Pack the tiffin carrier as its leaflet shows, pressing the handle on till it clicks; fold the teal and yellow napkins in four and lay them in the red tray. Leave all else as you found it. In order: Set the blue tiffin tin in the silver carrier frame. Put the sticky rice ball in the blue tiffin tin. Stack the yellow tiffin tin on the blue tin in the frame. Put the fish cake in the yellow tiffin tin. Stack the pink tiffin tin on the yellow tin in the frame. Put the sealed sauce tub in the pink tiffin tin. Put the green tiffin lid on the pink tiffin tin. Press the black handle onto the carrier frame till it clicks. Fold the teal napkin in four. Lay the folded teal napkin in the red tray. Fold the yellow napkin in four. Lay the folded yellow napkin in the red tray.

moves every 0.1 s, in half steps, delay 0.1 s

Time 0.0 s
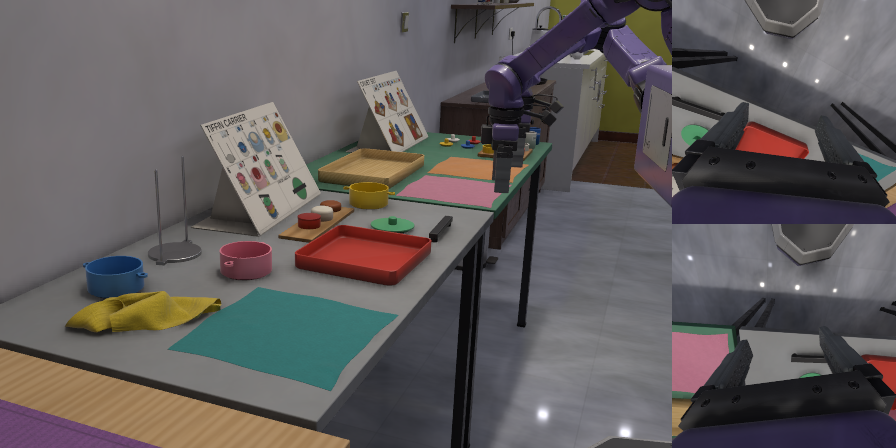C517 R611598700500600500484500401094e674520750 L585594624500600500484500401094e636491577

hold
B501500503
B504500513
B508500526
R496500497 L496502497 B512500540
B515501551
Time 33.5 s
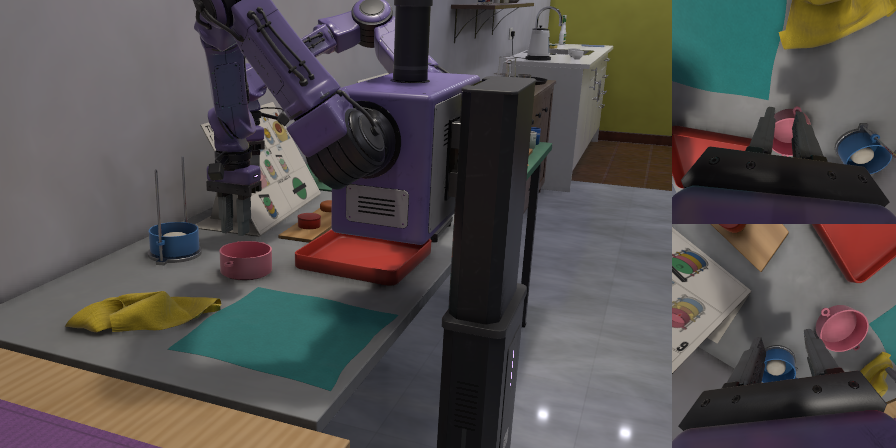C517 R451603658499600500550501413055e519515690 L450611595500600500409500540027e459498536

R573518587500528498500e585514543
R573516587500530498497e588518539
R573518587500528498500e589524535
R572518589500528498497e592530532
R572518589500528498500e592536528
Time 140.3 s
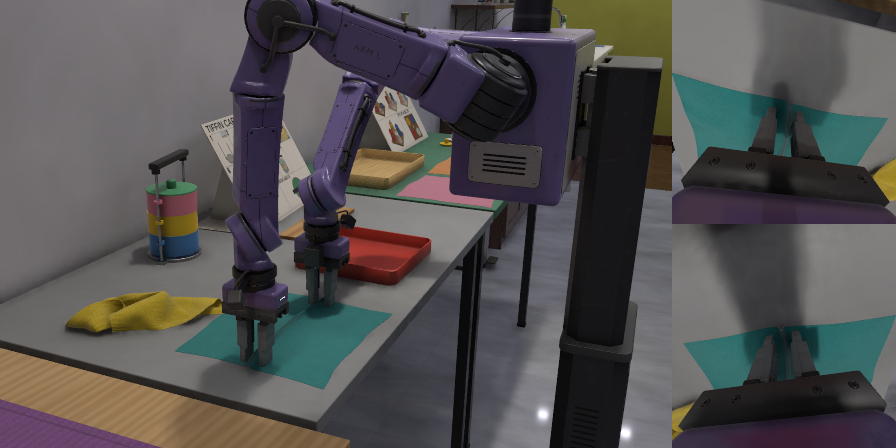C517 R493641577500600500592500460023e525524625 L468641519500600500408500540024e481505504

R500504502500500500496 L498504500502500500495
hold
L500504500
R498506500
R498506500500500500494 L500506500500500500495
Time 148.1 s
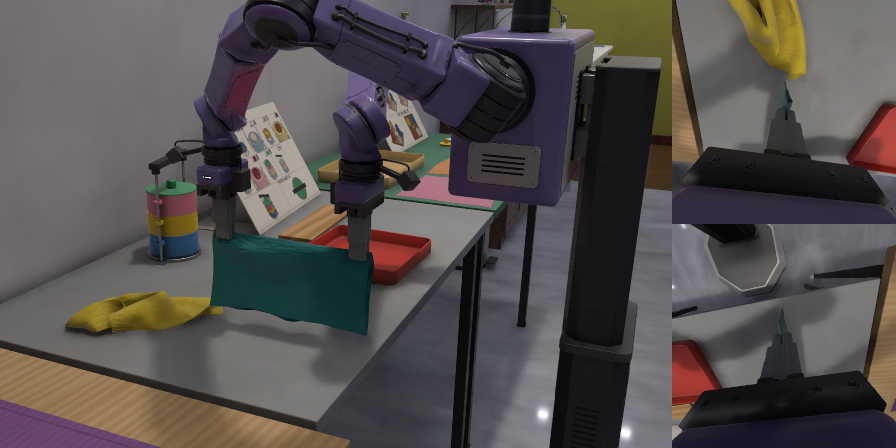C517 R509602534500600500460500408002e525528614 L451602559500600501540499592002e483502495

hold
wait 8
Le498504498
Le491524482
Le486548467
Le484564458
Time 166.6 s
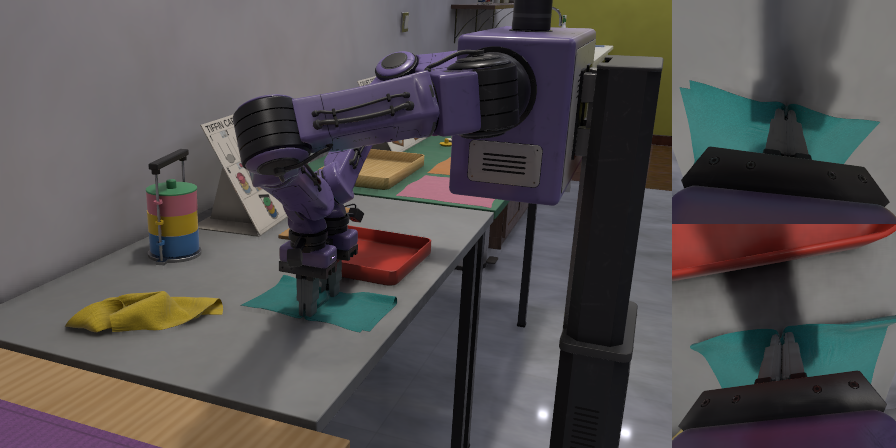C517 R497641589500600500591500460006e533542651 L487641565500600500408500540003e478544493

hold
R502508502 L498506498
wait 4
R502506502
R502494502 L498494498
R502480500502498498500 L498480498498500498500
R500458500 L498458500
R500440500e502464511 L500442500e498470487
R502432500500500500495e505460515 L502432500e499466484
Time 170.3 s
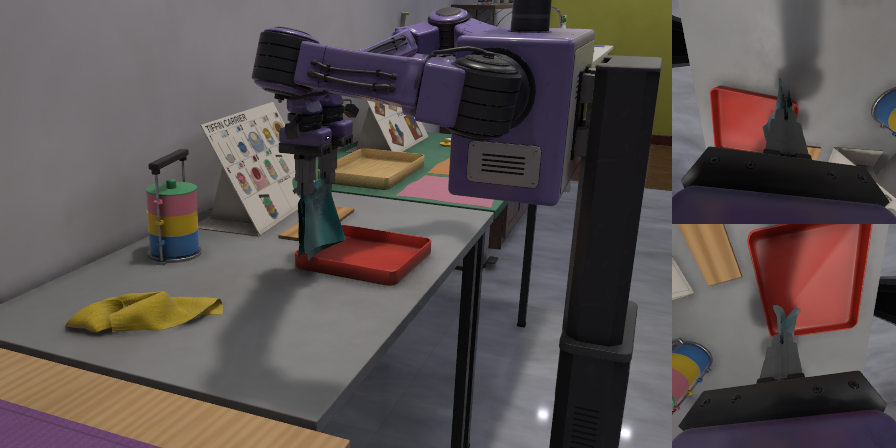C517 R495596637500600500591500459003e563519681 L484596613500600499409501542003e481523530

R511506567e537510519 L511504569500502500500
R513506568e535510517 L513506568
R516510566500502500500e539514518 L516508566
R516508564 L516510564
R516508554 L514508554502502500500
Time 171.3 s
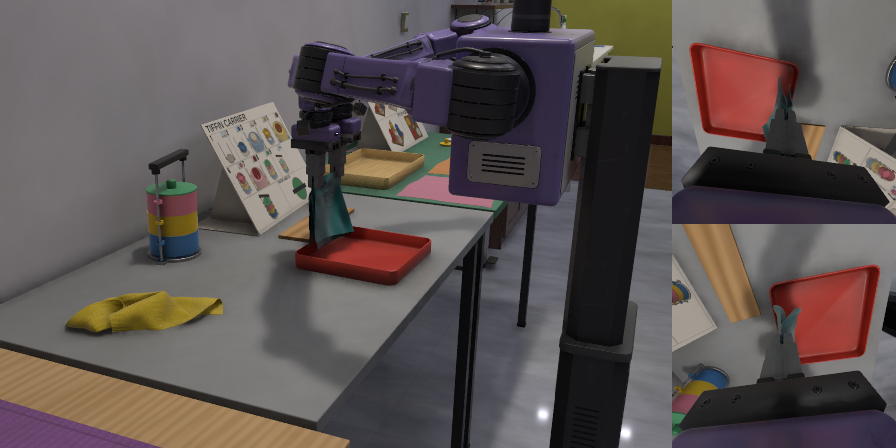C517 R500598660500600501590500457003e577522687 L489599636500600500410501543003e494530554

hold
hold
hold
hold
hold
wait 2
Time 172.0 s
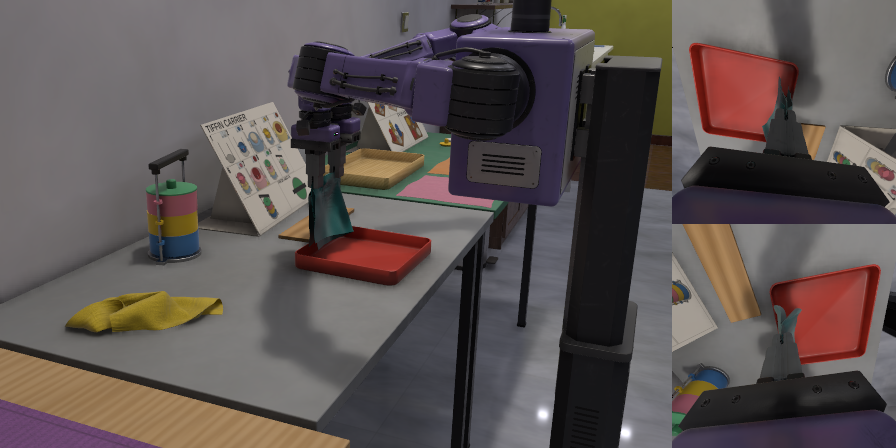C517 R500599660500600501590500457003e576522687 L489598636500600500410500543003e494530554

R491498504501502504500 L491498504503500507500
R478494510504502511500 L478494508506500513500
R460490517508502520500 L462490515510500520500
R449488521513500527500 L451488521514500525500
R443490524514500531500e504510503 L442490526516500532500e498492498
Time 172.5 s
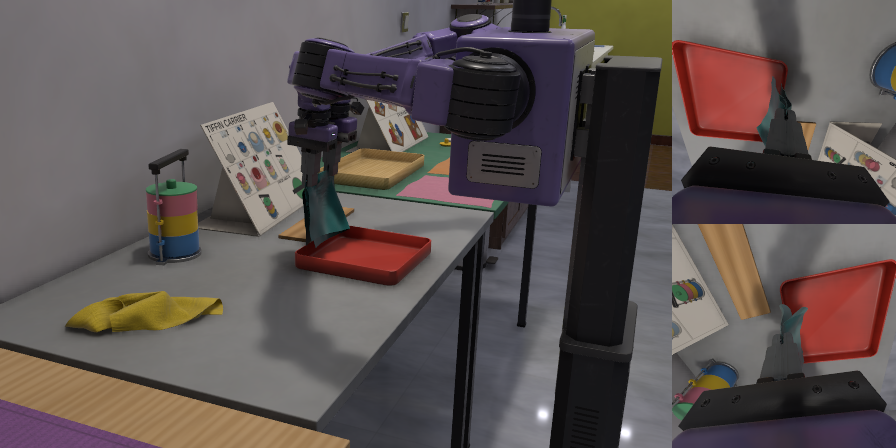C517 R495597662492600504590509457003e576522687 L484597638492600504410491543003e494528553

R443496524516500534500 L442494526516500534500e498496498
R449510523516500534500 L449508523516500534500
R457522520516500534500 L457522520516500532500
R471530515513500527500 L471530513514500525500
R482528507509500518500 L482526509509500518500
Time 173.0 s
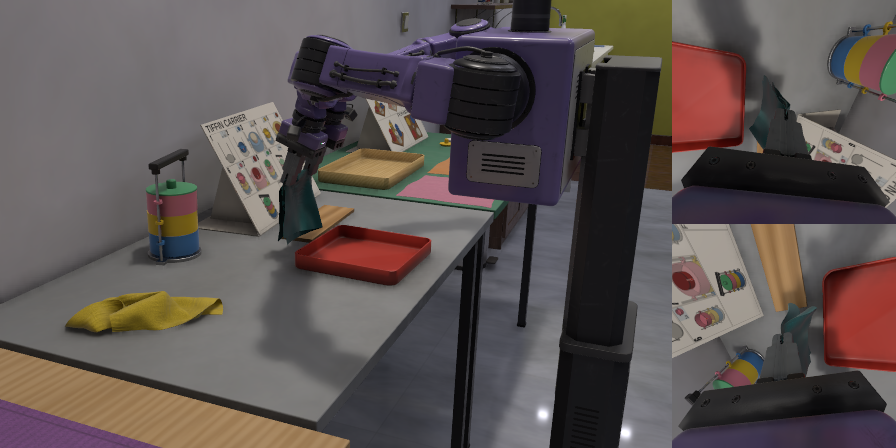C517 R483599667468593516584536459003e577525687 L472599643467593515416464540003e494527553

R491516502504500511500 L491516502504500509500
R498508500501500504500
R500502500 L500500498502500500500
hold
L500500500
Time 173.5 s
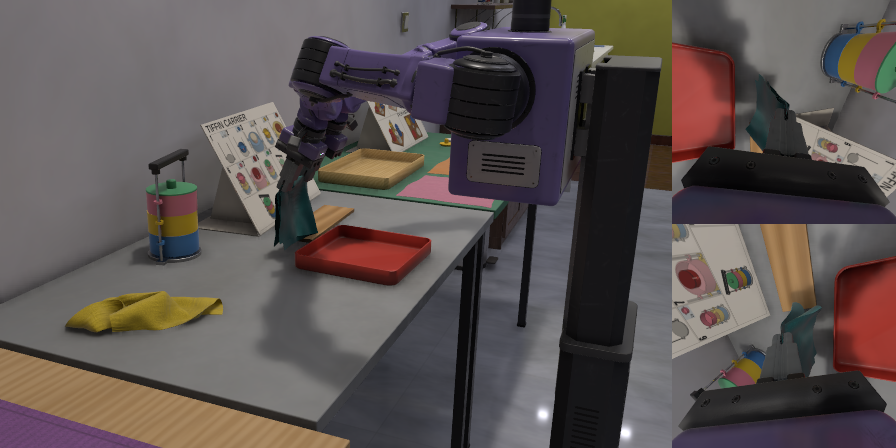C517 R482602668462591518582542460003e577527688 L471602644462591518418458539003e494528553

hold
hold
hold
hold
hold
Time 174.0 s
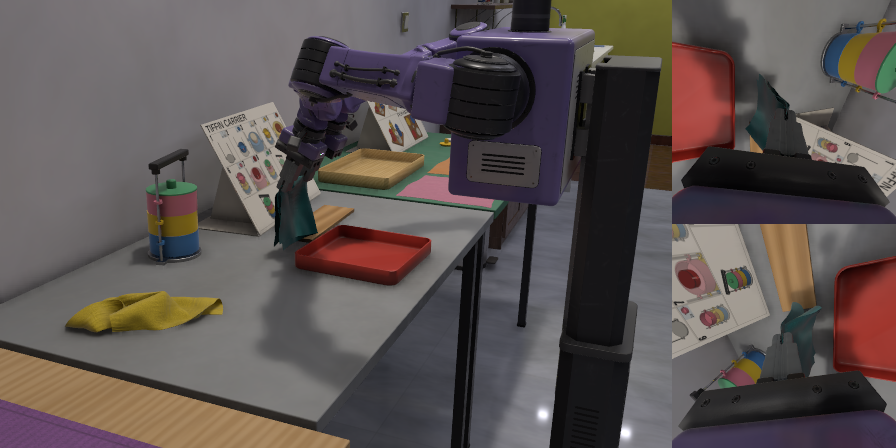C517 R482602668462591518582542460003e577527688 L471602644462591518418458539003e494528553

hold
hold
hold
hold
hold
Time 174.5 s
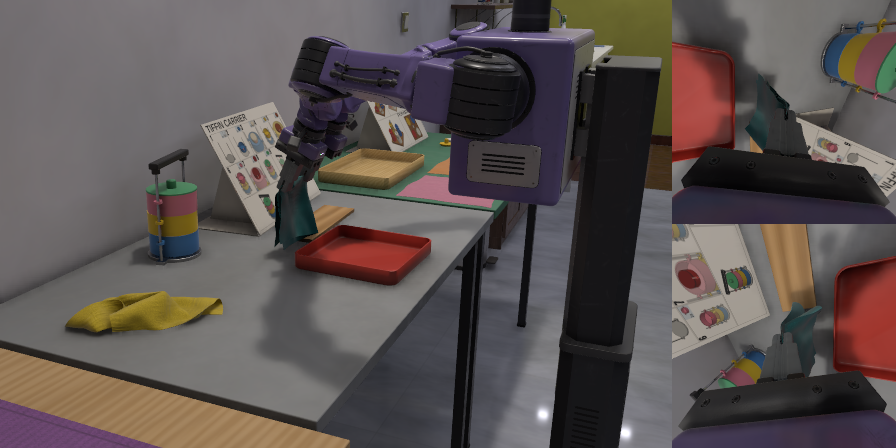C517 R482602668462591518582542460003e577527688 L471602644462591518418458539003e494528553

hold
hold
hold
R502508498 L500508498
R509516496502500500500 L505518497500500502500
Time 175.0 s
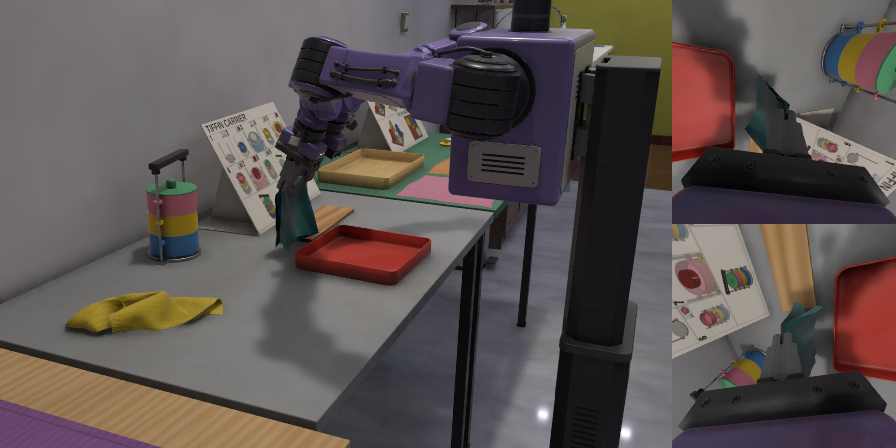C517 R482602668462591518582542460003e577527688 L471602644462591518418458539003e494528553

R520522490 L516524491
R531520486502500502500 L529522487
R540514481 L540514481502500502500e492490490
R545510480502500502500e535512509 L545510480e493488493
R545510478502500502500 L547510478501500504500e495488493
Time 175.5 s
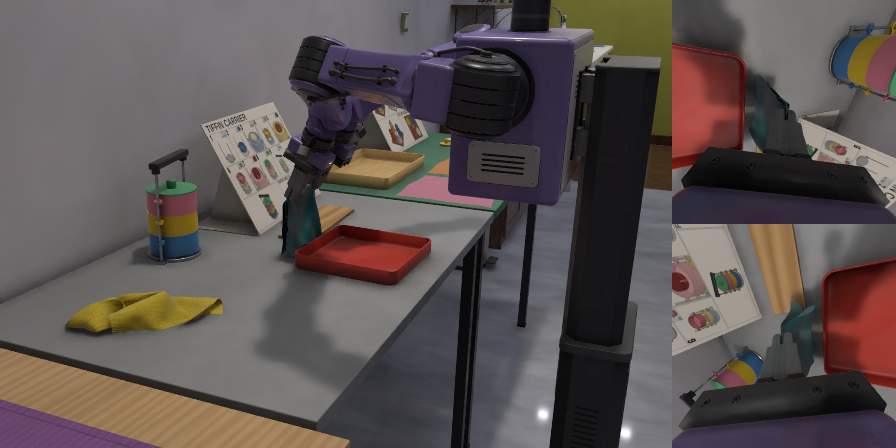C517 R488606665461590519581543461003e580528688 L476606641461590519419457539003e494528553

R545512480502500502500 L545512480e499488496
R542516482501500504500 L543514480501500504500e498492498
R542518482 L540518481
R540522481501500504500 L540522481501498504500
R540524481503500505500 L540524483501500504500
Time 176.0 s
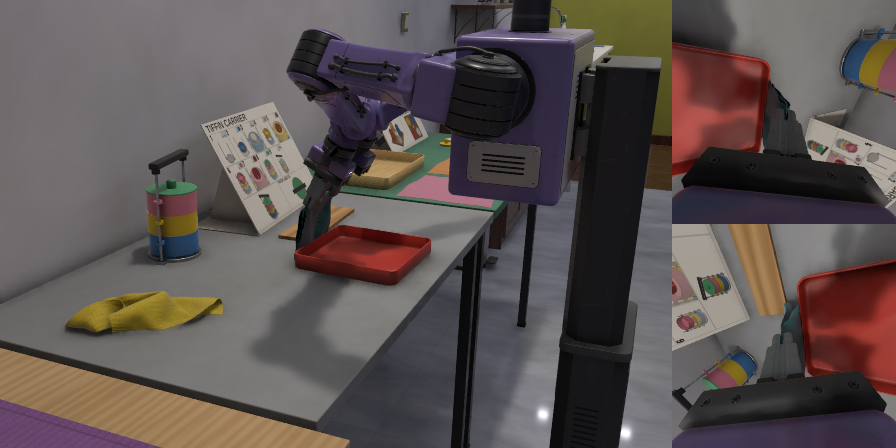C517 R498609661459589520580546461003e587530690 L486610637458589520420454538003e493525552

R538528483 L540526483503500505500
R538528485503500505500 L538528483503500505500
R536530484 L536530482
R536530484503500505500 L534530484501500504500e508508510
R534530484503500505500 L536530484501500504500e506518509
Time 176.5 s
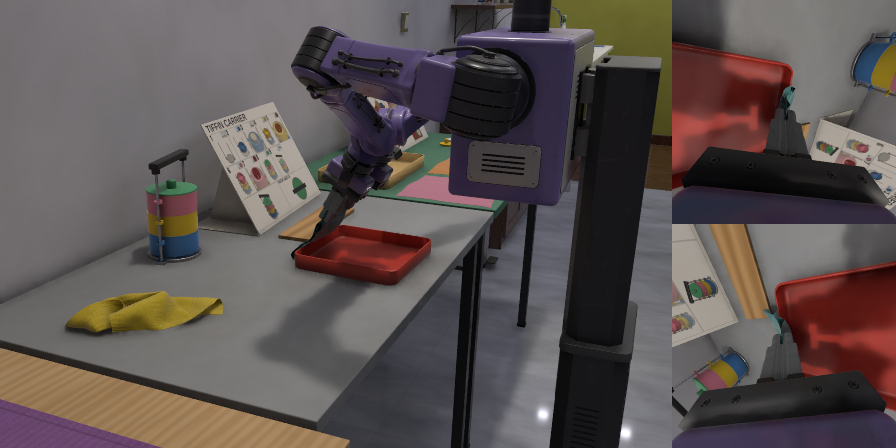C517 R506616657456587521579549462003e592533691 L495616633455587521421451537003e495525554

R534532484503500505500 L536532484503500505500e503528507
R534534484501500504500 L534532484503500505500e498538502
R534534484501500504500e506510499 L534534484503500507500e498544500
R536532484503500505500e516520499 L534532484e498548500
R536530484503500505500e516522499 L534532484503500505500e504540503
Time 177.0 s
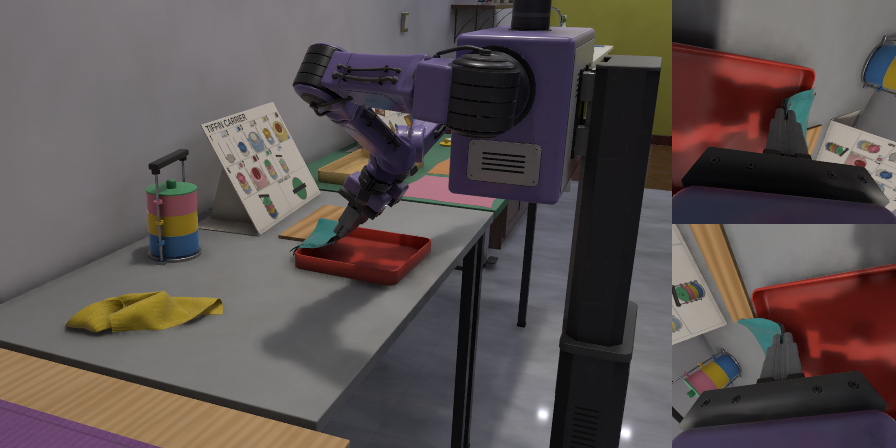C517 R514623653452585523577553463003e595536690 L503624630452585523423447536003e495531555

R536530484503500505500 L534530484503500505500e504538501
R536530484501500504500 L536530484e504546499
R536530482501500504500 L538530485501500504500e503552494
R538528483501500504500 L538528483501500504500e505554495
R538526483 L540524483e509544498
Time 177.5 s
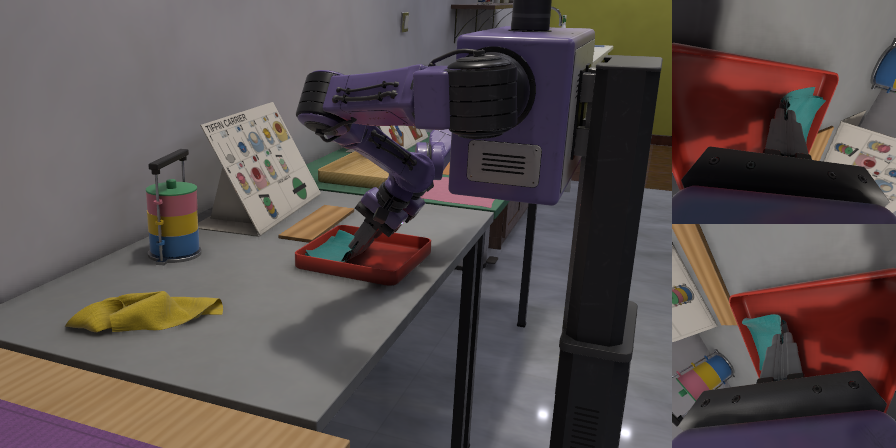C517 R522630650449583524575556464003e598541690 L511631626449583524425444535003e496542554

R542524484502500502500 L540522481502500502500e511544498
R542520482 L542520482502500502500e511544496
R543516480 L543518480e511536498
R536510482 L536512482e509528498
R529510487 L527508487e507522497
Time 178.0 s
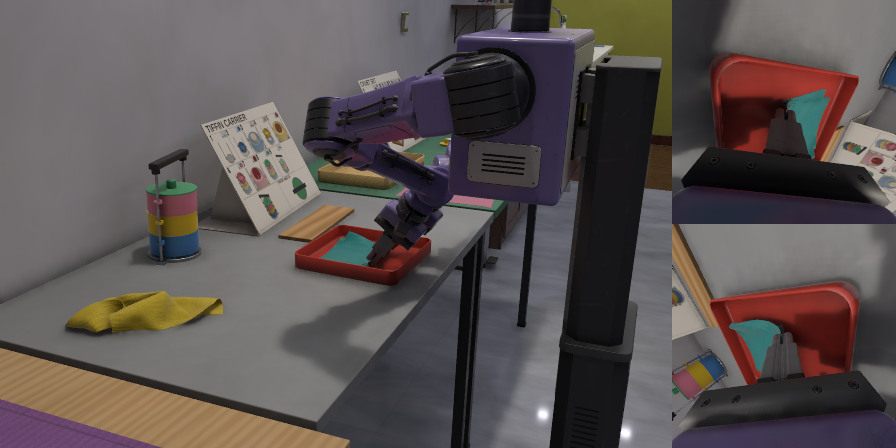C517 R532635646448582525574557465003e600544690 L520635622448582525426442535003e498552554

R516506493 L516504493e503514496
Le501510496
hold
R500500500
hold
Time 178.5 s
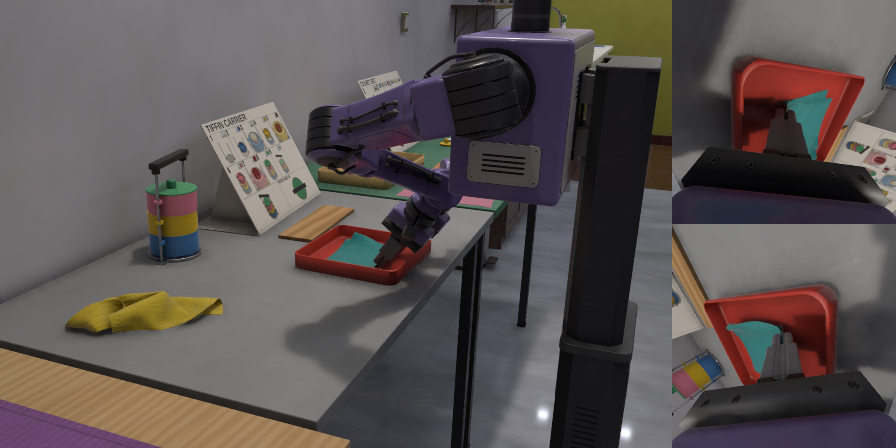C517 R535636645448582525574557465003e601545689 L523636621448582525426442535003e499555553

R500500500500500500521 L500500500500500500521
hold
hold
hold
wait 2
R505492497498500498500 L505492497498500498500
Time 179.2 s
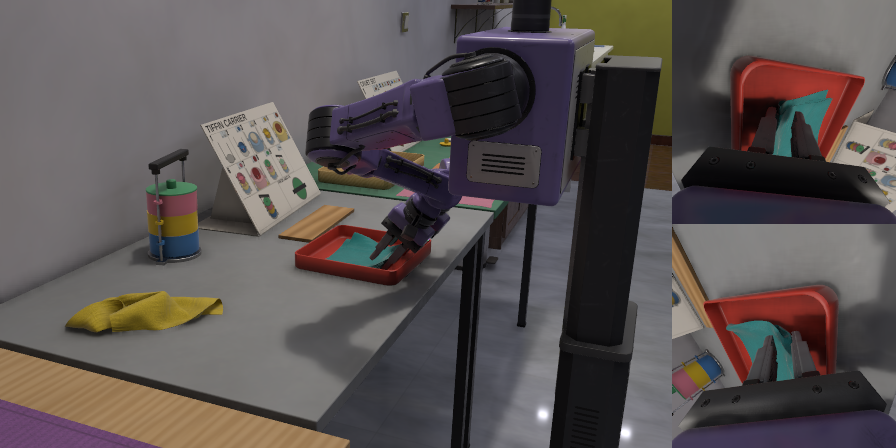C517 R535636645448582525574557465024e601545689 L523636621448582525426442535024e499555553

R509484496 L509484496499500496500
R514474492497500493500 L516470493496500491500
R516472493496500491500 L516458491492502486500
R511478494496500491500 L506448489488502477500
L492448490487500473500e463472469
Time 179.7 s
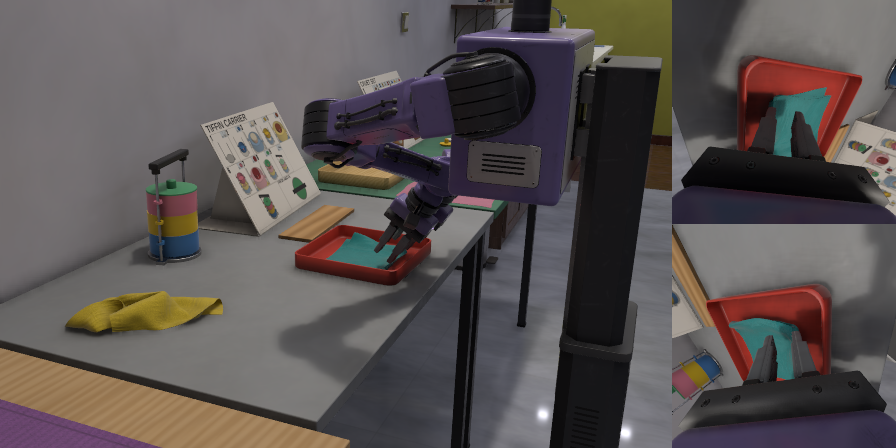C517 R537632644452585523576553463024e605543690 L526630620454586522423449537024e497552552

R500498500 L487462493490500478500e473486472
hold
hold
hold
R496494501497500495526 L494496499497498495512
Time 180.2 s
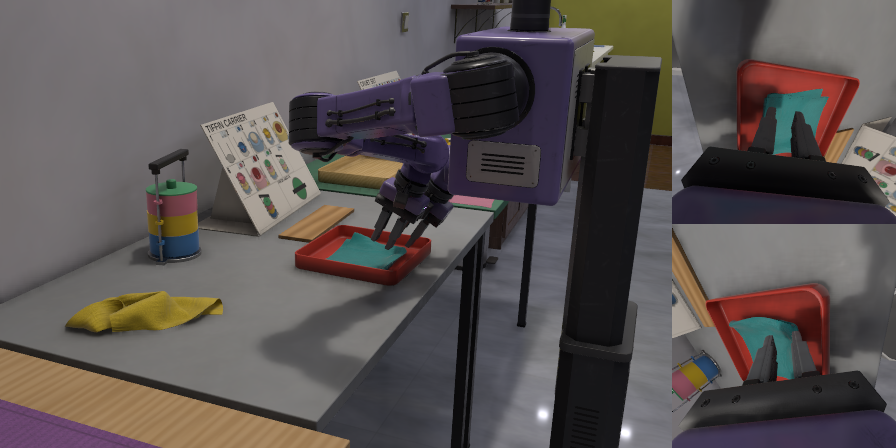C517 R537631643453586523577552463024e606542690 L524624618464592517417460540024e492549548

R488488500494500487500 L484492497492498486500
R480478500488500477500 L471486492488500475500
R474474497486500469500 L462480487486502469500
R470468496482500466500 L448480472485504471500e464500442
R469468492482500464500 L437482457486506475500e462500432
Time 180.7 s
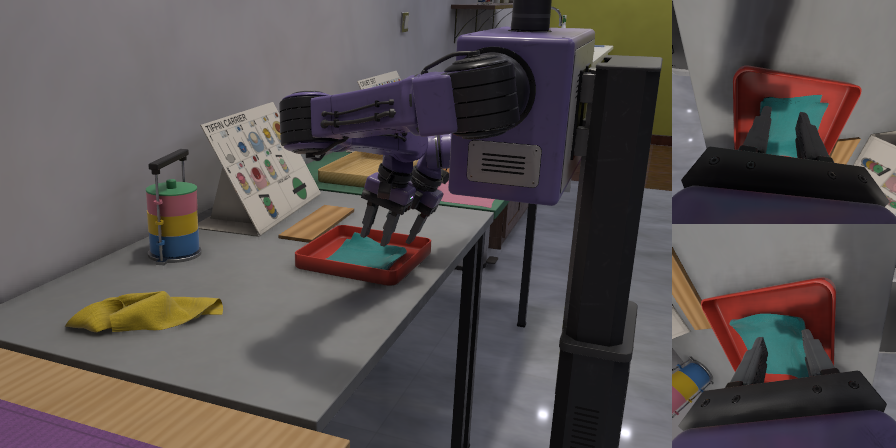C517 R534627643467593516584537460050e604539690 L519621617479597510413476542036e488548543

R462470476484500466500 L430490438489512484500e459502415
R456474455485500471500 L426494427494514491500e462498409
R450484431490500480500 L426500419497516495500e468498404
R447492414494502489500 L424502418496516497500e474498403
R447498406497502493500 L424502418496518497500e480496402
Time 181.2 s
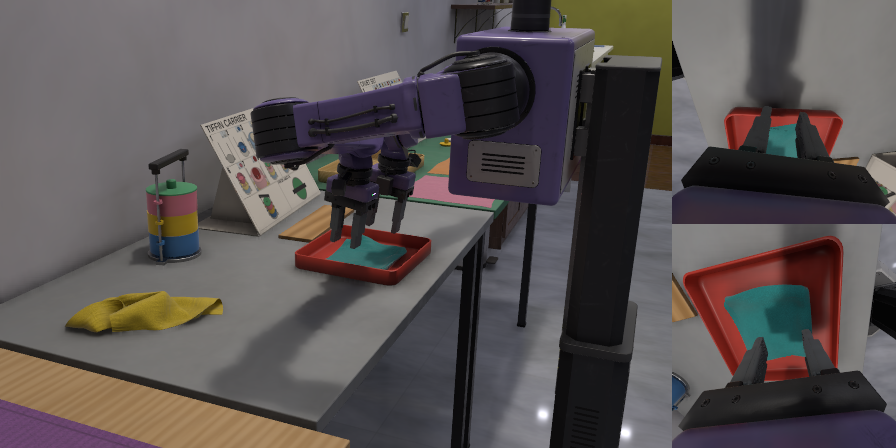C517 R524622635488599506589513457050e585534690 L503619602490599506415488552036e480548524

R447502404497502495500 L426502419496518497500e486494404
R447502406 L426500419496518497500e492490405
R447502406496502497500 L426500421496516497500e499496408
R446500408 L426500421496516499500e504496413
R447500406496502497500 L426502419496516497500e508492416
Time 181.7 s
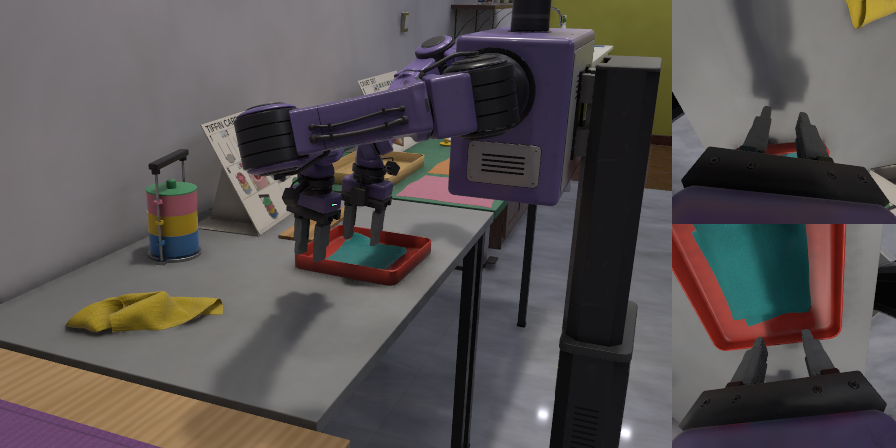C517 R512622613492600504589509456050e558534679 L486620583493600505423491564036e477547501

R447500406 L426502419496516497500e512490419
R447500406497502495500 L426500419496516497500e515490423
R444500408 L426500421496518497500e518492430
R444500408496502497500 L426500421496518497500e521496435
R447502406496502497500 L426500421496518497500
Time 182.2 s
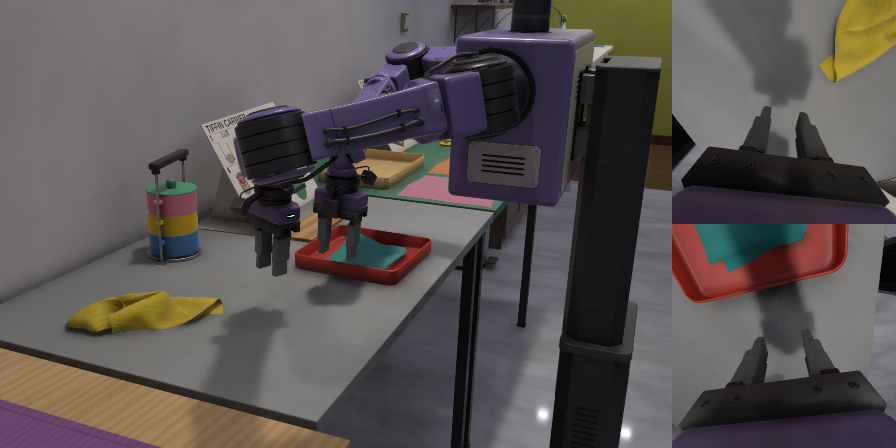C517 R499622591495600503589506454050e539537662 L469620564496600503433495574036e480545483

R447502406e454520412 L426502419496516499500
R446502408498500498500e459522407 L424500418496516497500
R446500408498500498500e466524404 L424500418496516497500
R444500408496502497500e473520405 L426500419496518497500
R446502410496502497500e480522402 L430500421496518499500
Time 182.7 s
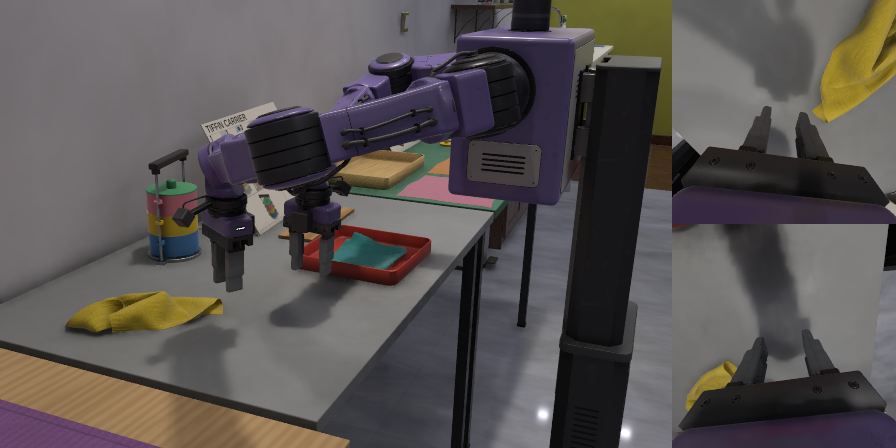C517 R487622570498600501588502453050e529541640 L451620545498600501443498582036e485543471

R453500426e486520412 L439500433498514500500
R466500445498500500500 L453500450498510500500
R481500470 L475500473
hold
R498500502
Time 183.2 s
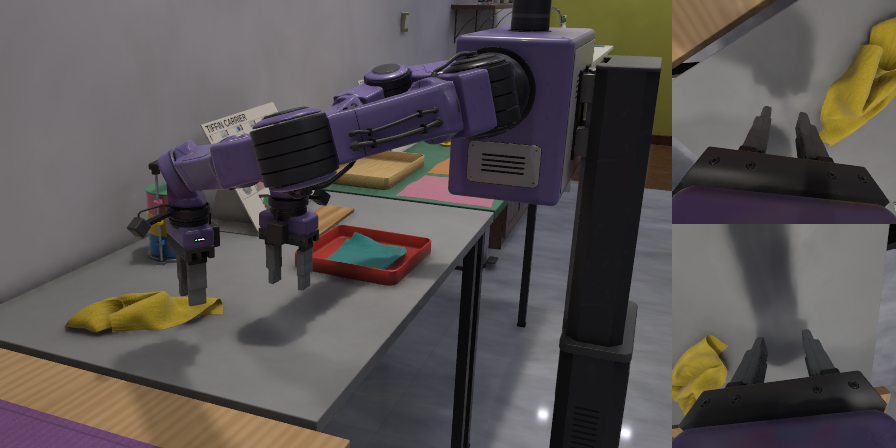C517 R479623555500600500588500452050e526545622 L440620533499600500450500587036e487543467

hold
L500500500500500500500
hold
hold
B501500500
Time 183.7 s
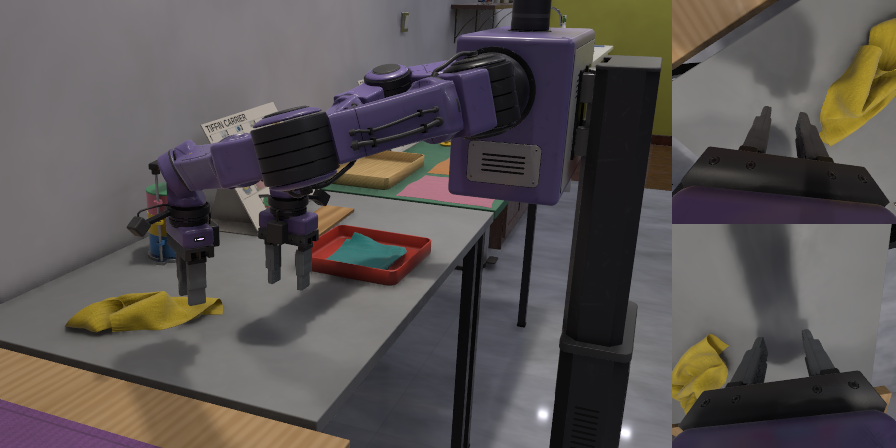C517 R479623556500600500588500452050e526545622 L440620533499600500450500587036e487543467

B509500500
B523500500
B539500500
B551500500
B557500500
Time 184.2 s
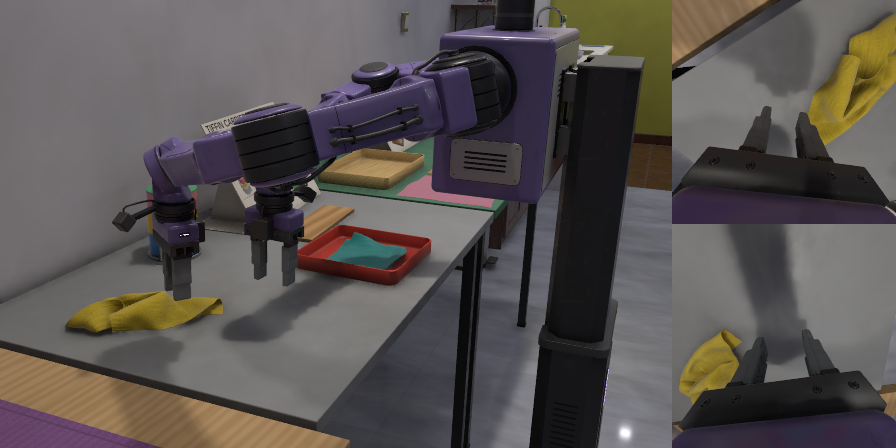C517 R470622560499600500588501452050e518545625 L431619537499600500450499587036e479543470

B557500500
B550500500
B539500500
B524500500
hold
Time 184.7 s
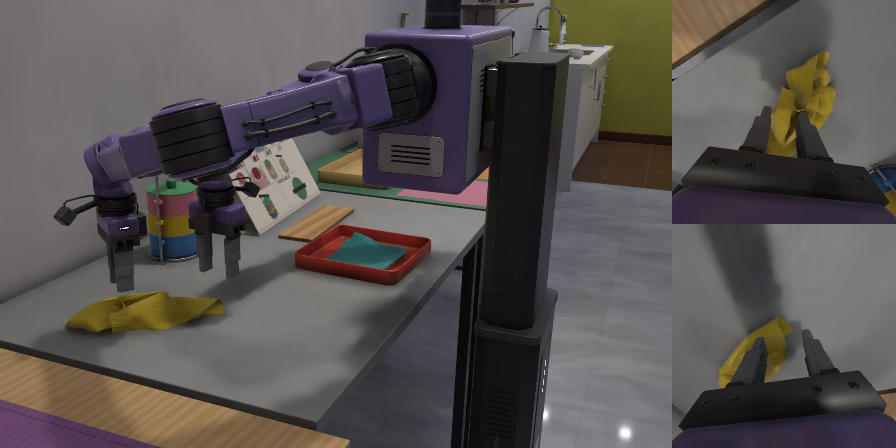C517 R445623570500600500588500452050e493545636 L406621548500600500450500587036e455543481

hold
hold
hold
hold
hold
